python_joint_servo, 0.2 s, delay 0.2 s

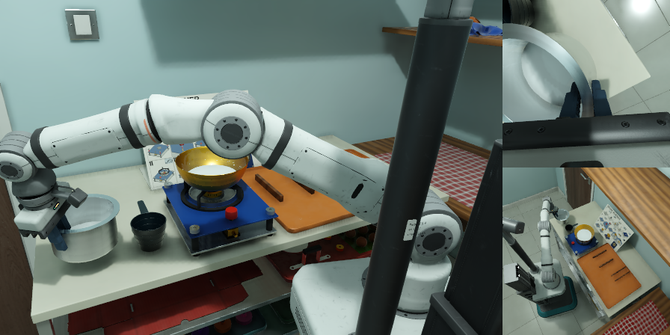R joints -80 57 50 -15 77 14, 243 688 110, 24 -9 -97, -91 33 -26, 15. Torso joints 435. Base. Camera -451 436 585, 89 -18 -42, -19 -98 3
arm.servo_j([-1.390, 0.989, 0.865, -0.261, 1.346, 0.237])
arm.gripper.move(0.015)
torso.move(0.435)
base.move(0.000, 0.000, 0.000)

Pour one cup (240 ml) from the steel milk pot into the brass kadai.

arm.servo_j([-1.394, 1.031, 0.913, -0.278, 1.265, 0.269])
arm.gripper.move(0.000)
